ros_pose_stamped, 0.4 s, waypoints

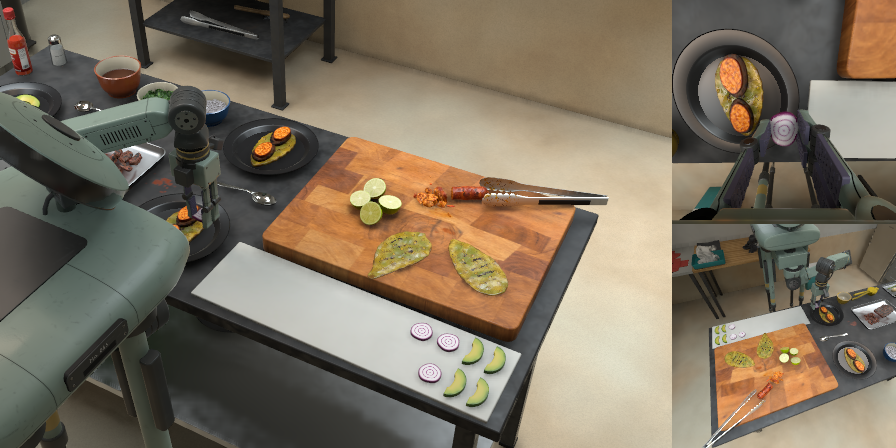R 522 51 109, 0 -1 -100, 0 -100 1, 32. Base. Camera -511 -810 1228, 67 36 -66, 48 -88 1
pose: {position: {x: 0.5224, y: 0.0513, z: 0.1089}, orientation: {x: 1.000, y: 0.000, z: 0.001, w: 0.003}}
gripper: {position: 0.0322}
base: {forward: 0.0000, left: 0.0000, turn_left: 0.000}

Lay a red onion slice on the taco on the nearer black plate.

pose: {position: {x: 0.5135, y: 0.0905, z: 0.0938}, orientation: {x: 1.000, y: 0.001, z: 0.001, w: 0.001}}
gripper: {position: 0.0318}
